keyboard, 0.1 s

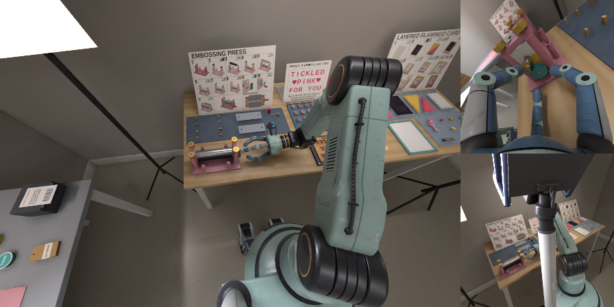R 78 632 358, -96 24 -13, 17 89 42, 47, tips 0 -33 146, 27 16 146, -27 16 146. Base. Camera 694, 0 88 48, 100 0 0

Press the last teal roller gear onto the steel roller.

> d7 r8 w5 i5 q2 l4 x1
